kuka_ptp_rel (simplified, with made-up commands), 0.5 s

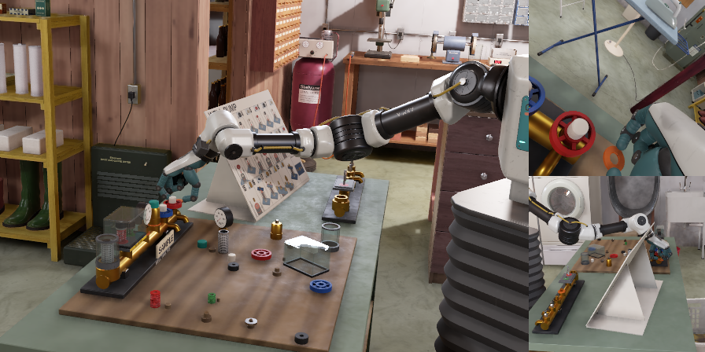R joints 17 58 66 33 -61 38, 423 -724 938, 1 0 -100, 60 -80 0, 12, tips 17 28 106, 18 65 108, 6 45 64, -10 41 57, -22 41 52. Torso joints 378. Base. Camera 1334 600 1482, -64 -71 -28, -75 66 4

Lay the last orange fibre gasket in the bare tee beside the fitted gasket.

PTP_REL {A1 0.67, A2 -1.02, A3 -1.30, A4 -0.99, A5 0.08, A6 -0.95}
GRIP(0.0)
SET_torso({t1 45.0})
